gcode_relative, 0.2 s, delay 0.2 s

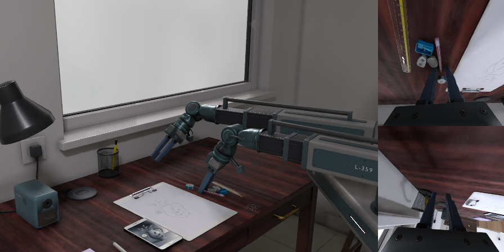R 715 -387 62, 65 32 -69, -57 80 -16, 23. L 538 -202 15, 38 -23 -90, 52 86 0, 21. Camera 626 1094 608, -3 -96 -27, -100 2 1

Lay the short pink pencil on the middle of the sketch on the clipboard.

T1 G91 G1 X0.2 Y-0.2 Z-0.3
T2 G91 G1 X0.1 Y0.1 Z1.0 A0.0 B0.0 C0.0 S21.1
